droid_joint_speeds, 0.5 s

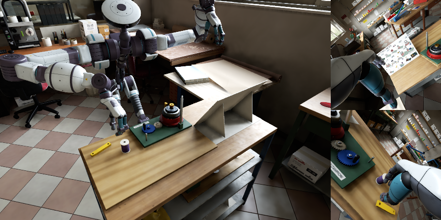R joints 136 66 -109 126 55 -64 48, 679 -270 109, 8 -21 -97, 95 31 1, 36, tips 21 29 153, 30 86 155, 6 86 155. L joints 125 94 -49 122 97 -96 30, 477 483 424, 0 0 -100, -100 0 0, 119, tips 21 14 152, 30 -130 154, 6 -130 154. Torso joints 389. Base. Camera 1467 -424 746, -72 41 -56, 49 87 0

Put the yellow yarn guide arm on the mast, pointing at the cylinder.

[-0.11, 0.29, 0.06, -0.06, 0.10, 0.19, 0.21, 0.70, 0.000, 0.000, 0.000, 0.000, 0.000, 0.000, 0.000, 0.000, 0.000, 0.00, 0.00, 0.00, 0.00, 0.00, 0.01, 0.00, 0.00, 0.000, 0.000, 0.000, 0.000, 0.000, 0.000, 0.000, 0.000, 0.000, 0.001, 0.000, 0.000, 0.000]
